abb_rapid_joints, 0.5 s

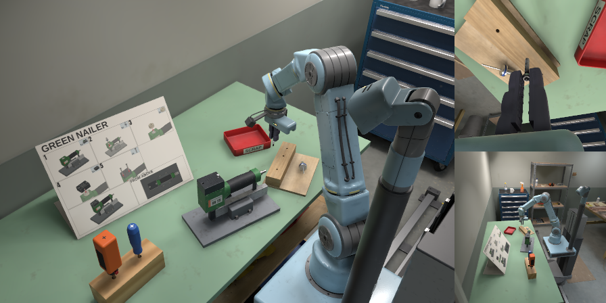R joints 27 21 -2 111 -14 57 53, 452 -211 150, -1 1 -100, 99 -13 -1, 7. Torso joints 474. Base. Camera -189 726 1016, 52 -57 -64, -74 -67 0
MoveAbsJ [26.6,21.0,-2.3,111.0,-13.9,57.0,52.7], vmax, fine, tool0;
g_MoveTo 7.4;
Set_torso [474.2];
Set_base [0.0,0.0,0.0];

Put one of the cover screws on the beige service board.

MoveAbsJ [34.8,30.0,-3.7,103.5,-11.6,55.1,42.8], vmax, fine, tool0;
g_MoveTo 0.5;
